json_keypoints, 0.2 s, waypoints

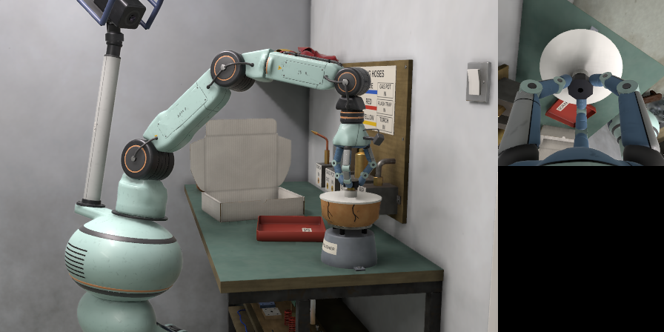R 209 -567 210, 1 0 -100, -82 57 -1, 32, tips 0 -24 145, 21 11 145, -21 13 146. Base. Camera -1019 -1563 477, 66 74 -15, 75 -66 0
{"arm": {"points": [207.5, -566.3, 329.7, 230.4, -581.2, 210.0, 187.8, -551.8, 209.4], "thumb": [0.0, -24.1, 145.2], "index": [20.7, 10.7, 144.8], "middle": [-20.7, 12.9, 145.6]}, "base": [0.0, 0.0, 0.000]}

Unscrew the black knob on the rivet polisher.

{"arm": {"points": [207.1, -565.4, 331.7, 226.6, -568.1, 211.9, 189.7, -563.5, 211.5], "thumb": [0.0, 5.2, 128.1], "index": [-14.1, -8.4, 117.6], "middle": [15.5, -9.3, 116.3]}, "base": [-0.1, 0.2, 0.000]}
